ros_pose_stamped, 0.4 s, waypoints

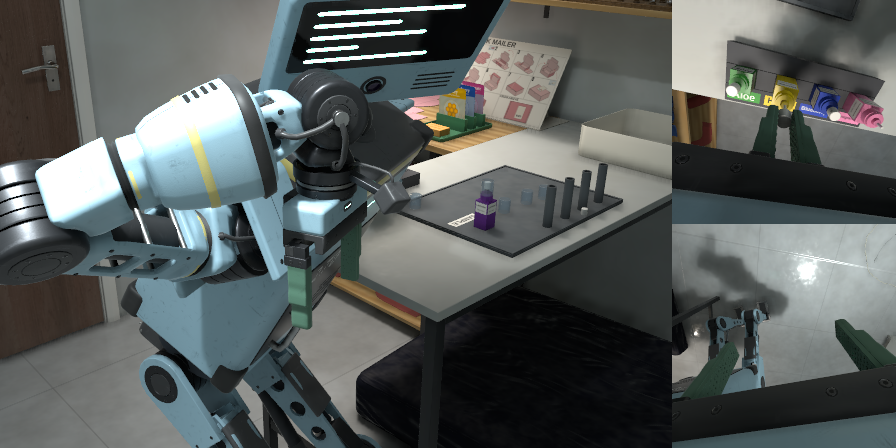R 268 -360 338, 0 0 -100, 0 -100 0, 110. L -136 797 178, 0 0 -100, -38 -93 0, 15. Base. Camera 591 -1018 736, -39 83 -40, 90 43 0
right_pose: {position: {x: 0.2679, y: -0.3601, z: 0.3385}, orientation: {x: -1.000, y: 0.000, z: -0.001, w: 0.000}}
right_gripper: {position: 0.1100}
left_pose: {position: {x: -0.1362, y: 0.7971, z: 0.1783}, orientation: {x: 0.982, y: -0.191, z: 0.001, w: 0.001}}
left_gripper: {position: 0.0147}
base: {forward: 0.0000, left: 0.0000, turn_left: 0.000}

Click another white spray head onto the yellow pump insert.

right_pose: {position: {x: 0.2683, y: -0.3599, z: 0.3384}, orientation: {x: -1.000, y: 0.000, z: -0.001, w: 0.000}}
left_pose: {position: {x: -0.1422, y: 0.7972, z: 0.1703}, orientation: {x: 0.982, y: -0.191, z: -0.001, w: 0.001}}
left_gripper: {position: 0.0077}
